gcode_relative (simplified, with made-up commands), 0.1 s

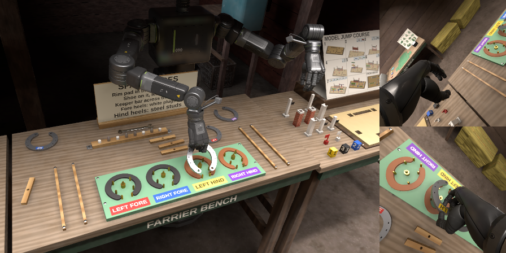R 524 -133 105, -42 1 -91, 91 6 -42, 7, tips 18 32 107, 17 63 110, 6 45 63, -10 43 56, -22 42 51. L 521 363 302, 0 0 -100, -94 34 0, 34, tips 15 -22 125, 23 -71 125, 7 -72 126, -10 -40 66, -21 -39 60. Base. Camera 1401 -616 920, -72 37 -59, 40 91 7

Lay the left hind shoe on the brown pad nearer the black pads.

T1 G91 G1 X0.1 Y-0.4 Z-5.2 A0.0 B0.2 C0.3 S0.0
T2 G91 G1 X0.0 Y0.0 Z0.0 A0.0 B0.0 C0.0 S34.1
